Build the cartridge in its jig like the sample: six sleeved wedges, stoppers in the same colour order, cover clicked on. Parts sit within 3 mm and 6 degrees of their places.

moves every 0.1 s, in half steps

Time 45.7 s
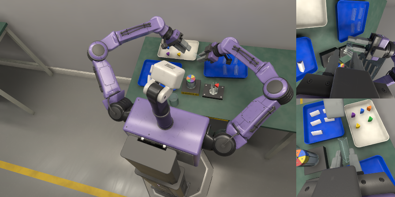C562 R521786452436572527536497593021e587727362 L508772457565571473566430472034e402717429

R496498498 L556540477502500499500
L539538485
L523524490
hold
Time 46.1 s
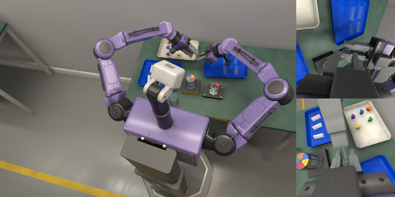C562 R520786452435571527538500592021e588727362 L516778454565571473565430472034e408718431

hold
hold
hold
L500500500500500500481
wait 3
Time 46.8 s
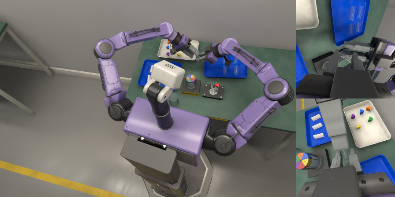C562 R520786452435571527538500592021e588727362 L516779453565571473565430472034e409718431

hold
hold
hold
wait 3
R500500500500500500513
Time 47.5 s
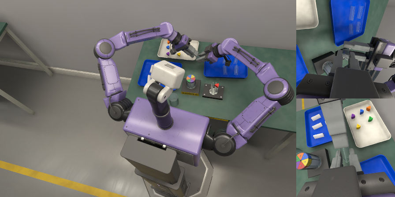C562 R520786452435571527538500592021e588727362 L516779453565571473565429472018e409718431

hold
hold
L500498500
R508492497 L502502499508508501500
R521478491 L502510499522520506500
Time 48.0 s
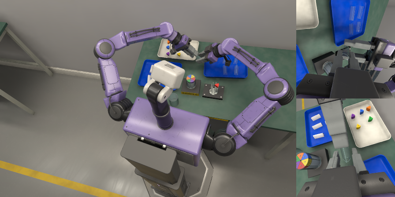C562 R521786452435571527538500592034e588727362 L516779453565571473565430471018e409718431

R536464485491510505500 L503520498543542513500
R547458479476528511500 L505530494560562519500
R551462478458546517500 L505536494571580523500e562486495
R547470479444560523500 L505540494572590528500
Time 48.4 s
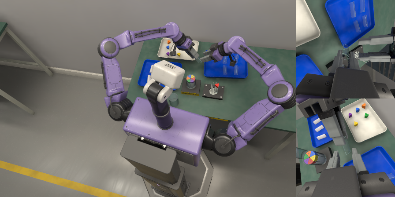C562 R528780449435571527549512586034e590724356 L517783453550584479555450433018e416716430

R542478483437568526500 L505540496567596531500
R538482483432572527500 L503538498560598535500
R539484482432572527500 L503538498551598536500
R539484482432572527500 L503538498542596538500
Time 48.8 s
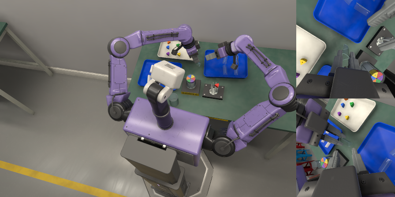C562 R535777446435571527573549548034e589719351 L518790452524597491511488401018e429715429

R539484482434570526500 L503544498531588537500e571522500
R539484485434570526500 L503554498522572531500
R535486486441564525500 L502558499514550522500
R527488489452552520500 L500554500507528512500
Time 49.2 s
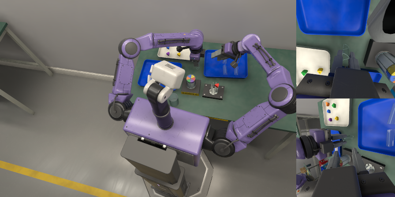C562 R541774443435571527572569494034e586713348 L518799452503600501467501406018e440719429

R517492492467536513500 L500538500
R509494495482518506500
hold
hold
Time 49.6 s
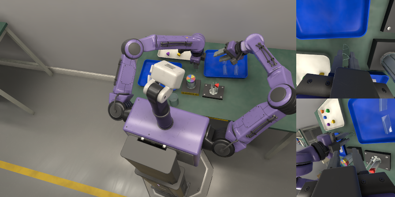C562 R544773442435571527566571473034e585712347 L518803452500600502462502408018e442721429

R500500500
hold
L498500501500500500511
hold
hold
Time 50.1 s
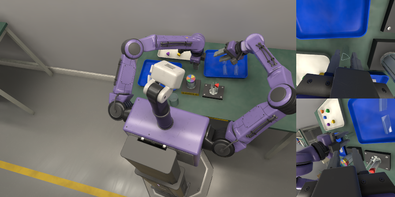C562 R544773442435571527566571473034e585712347 L518803452501600502462502407030e442721429

hold
L499496498
L499472498
L495448496500506500500
L471438489500530500500
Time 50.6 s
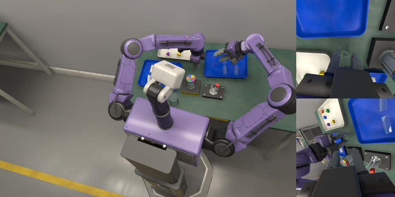C562 R544773442435571527566571473034e585712347 L518800452501600502462502408029e441719429

L446450479501556502500e429482507
L424476473498578501500
L411502470498590501500
L408518470498596501500
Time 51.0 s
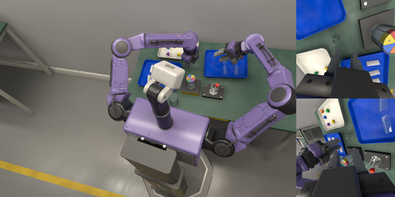C562 R544773442435571527566571473034e585712347 L507794448501600502430502429029e427717431

L407524468500600503500e398532521
L406526467500600503500e399540517
L406526467498600501500e399546513
L406528467498598501500e401548506
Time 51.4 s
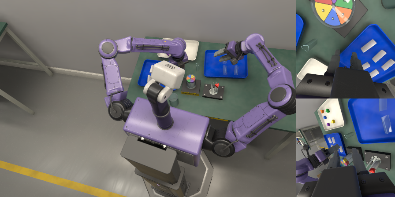C562 R544773442435571527566571473034e585712347 L491798443501600501402501480029e410723434

L410532469498594501500e407550501
L428536475498576501500e429546500
L448540482498554501500e452540500
L471530489500530503500e476526501
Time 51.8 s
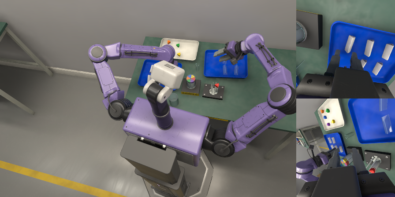C562 R543773442435571527566571473034e585712347 L478804438501600500404501527029e396731434

Le491512502
hold
hold
hold
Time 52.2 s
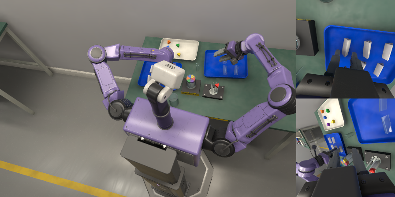C562 R544773442435571527566571473034e585712347 L477806437500600500405500533029e395733434

hold
L501516502
L501532502
L500542500
L500538500
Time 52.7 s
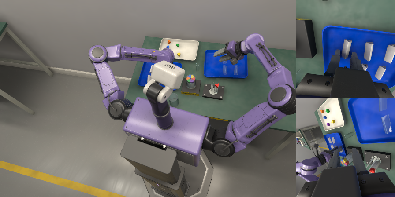C562 R544773442435571527566571473034e585712347 L477810438500600500405500532029e396734435

L500524500
L500512500
hold
hold
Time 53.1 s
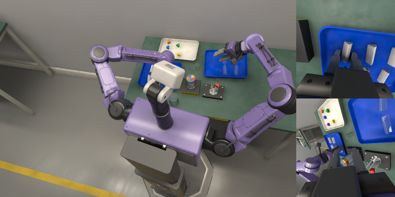C562 R544773442435571527566571473034e585712347 L477813438500600500405500532029e396735436

hold
L500500500499500498482
hold
hold
hold
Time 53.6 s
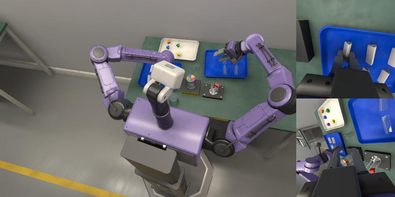C562 R544773442435571527566571473034e585712347 L477813438501600500405501532017e396735436

hold
hold
hold
L500472500
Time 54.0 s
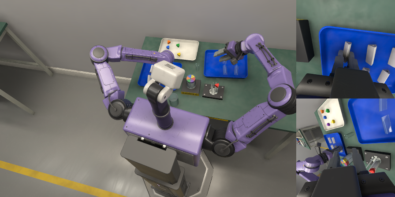C562 R544773442435571527566571473034e585712347 L477813438501600500405501532015e396735436

L506444501499496498500
L525424509494474489500
L549424518486448478500e495484491
L571438526477426467500e498496497
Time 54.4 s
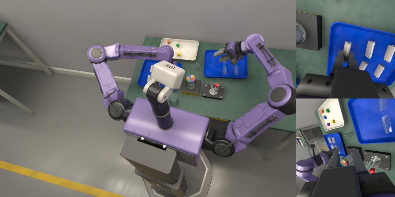C562 R544773442435571527566571473034e585712347 L480803439506600497402506520015e395731434

L583452532469414463500e502506503
L587460534462410464500e508508507
L589462533456410466500e512510509
L589462533450410468500e516512511
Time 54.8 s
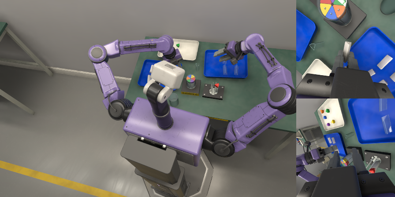C562 R544773442435571527566570473034e585712347 L494795444530594486409524467015e396732435

R496500501 L589462533445412469500
R477496510 L588462535440416471500
R453494518500502500500 L585462535435422475500
R425494530 L573468532440436478500
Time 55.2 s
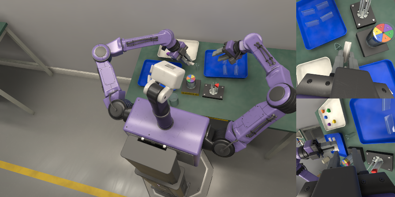C562 R541772443435571527566571473034e584711348 L509789450554581477441517421015e400734437

R407502537 L557474524449450484500
R407518537 L535484516469470489500
R422532530 L516492508484484495500
R442540523
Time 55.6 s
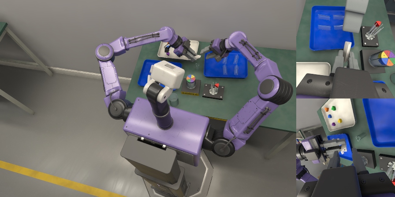C562 R526775449435571527566570472034e577710356 L517785453566571473461501408015e403736438

R459536516
R476524508501500502500
hold
hold
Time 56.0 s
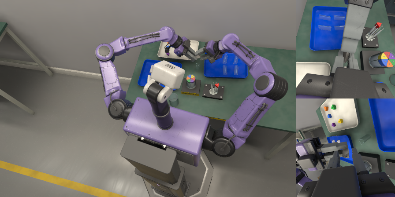C562 R520779452435571527565571473034e576711360 L517785453566570473462500407015e403736438

R500502500
hold
hold
R500500500500500500478
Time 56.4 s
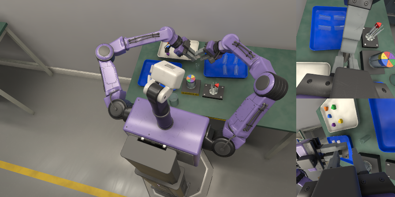C562 R520780452435571527565571473034e576711360 L517785453566570473462500407015e403736438

hold
hold
hold
hold
hold
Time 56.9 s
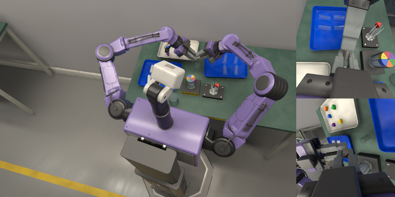C562 R520780452435571527565571473016e576711360 L517785453566570473462500407015e403736438

hold
L502500499
hold
hold
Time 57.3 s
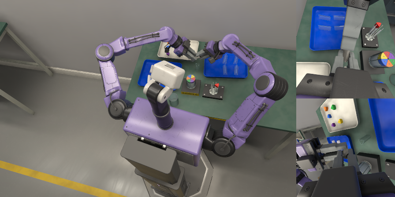C562 R520780452435571527565571473015e576711360 L517785453566570473462500408016e403736438

R499498498500500500490 L502502499501500502518
hold
R500500500500500500493
L500500500500500500500
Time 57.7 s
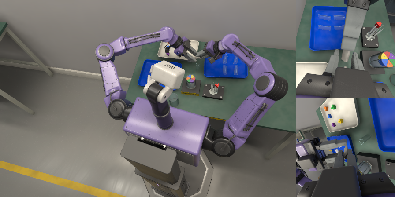C562 R520779452435571527565571473011e576711360 L517785453565571473462500408034e403736438

R498502501504492492500 L492492503
R496506501512478473500 L479478509
R493510501522454453504 L460468523503500508500
R490512503527430434500 L438466543509500521500
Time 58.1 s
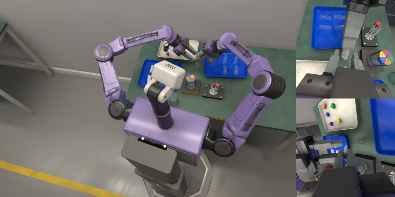C562 R520781452441577525576563485011e572709362 L514783454565571474462500408034e401735437

R490514503526412422500 L425478563515500536500e503464488
R491514505520400418500 L419490578520500548500e523460490
R492514503511394420500 L417500585523500556500e539458492
R494514502502392425500 L416502588524500560500e549456492
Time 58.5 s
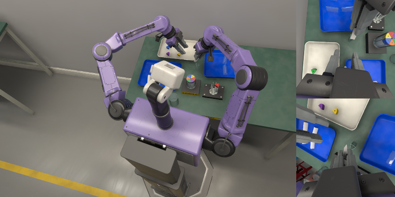C562 R518783452471595511589523539011e557707369 L501780466546587481462500408034e403729435

R494512502493394432500 L416500588525500562500e558460493
R494512502485398441500 L416500588525500562500
R493518501480414452500 L424498579523500556500
R496532501484438467500 L439496565520500545500
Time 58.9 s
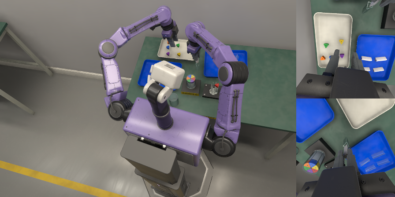C562 R517785453506600497555500584011e544711378 L487780481514599494462500408034e412723434

R497534500490464480500 L459496545515500532500
R500524500495482491500 L478498524
hold
hold
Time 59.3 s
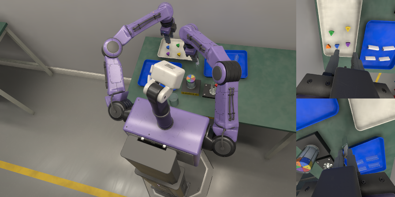C562 R517790453515599494540500592011e540714381 L482780486500600500462500408034e417721434

hold
R499502498499502498500
R500506497
R500506500
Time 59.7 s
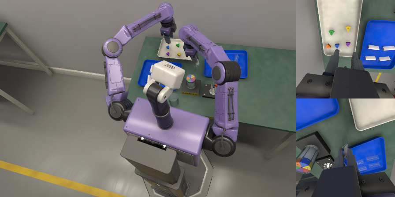C562 R517790452516598493540500592011e540714381 L482780487500600500462500408034e417721434

R500506500
R500504503
R500504503501500502500
R503506500503500508500
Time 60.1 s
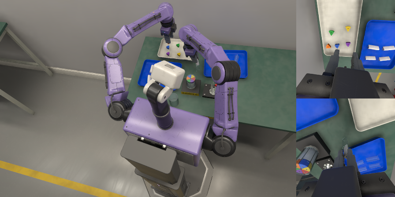C562 R517791453516599493540500591011e539715382 L482780487500600500462500408034e417721434

R503508498504500512500
R503506498
R502502499502500506500
hold
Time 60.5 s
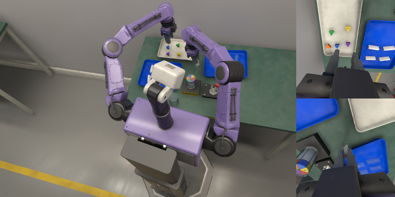C562 R517792453510599495540500591011e543714381 L482780486500600500462500408034e417721434

hold
hold
hold
R505504496506500511500
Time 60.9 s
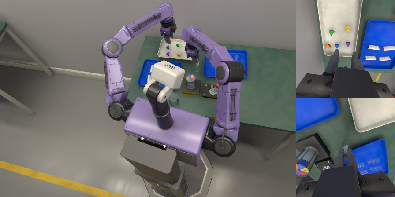C562 R517792453510599496540500591011e543714381 L482780486500600500462500408034e417721434

R506510495508500519500
R509522495508500519500
R506532498
R503540500e518514507
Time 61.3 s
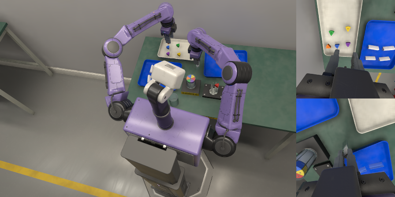C562 R519796452501600499541500591011e549714379 L482780486500600500462500408034e417721434

R500538500
R499528498
hold
hold
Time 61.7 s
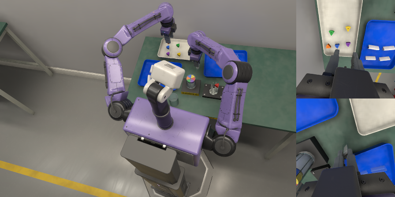C562 R518800452501600499540500591011e550715381 L482780487500600500462500408034e417721434

R500500500
hold
hold
R500500500500500500523 L500500500500500500496
hold
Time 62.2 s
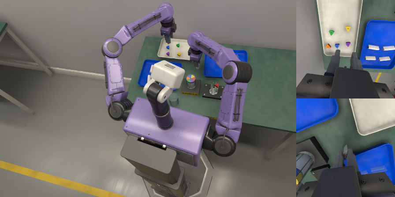C562 R518800452501600499540500591028e550716381 L482780487500600500462500408030e417721434

hold
hold
R503484500 L503508498500504500500
R509458498 L512522496500510500500
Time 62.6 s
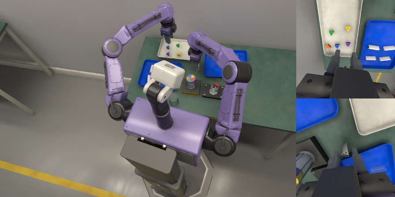C562 R519799452501600499540500591034e550715381 L482781486500600500461500408030e417721434

R538440491 L525544490500520500500
R585442479 L537564486500530500500
R628454469 L548580483500538500500e524542522
R651462464 L552590482500542500500
